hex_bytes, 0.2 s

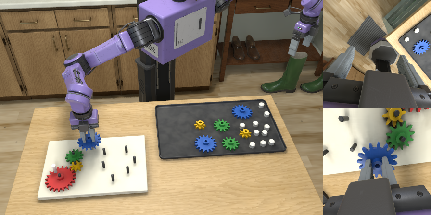R -277 953 858, 0 100 1, -99 0 -11, 22. L 566 787 1204, 0 100 0, -75 0 -66, 94. Base. Camera 1912, 0 68 73, 100 1 0

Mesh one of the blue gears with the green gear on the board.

800800800800800800FF4800800800800800800000800800800
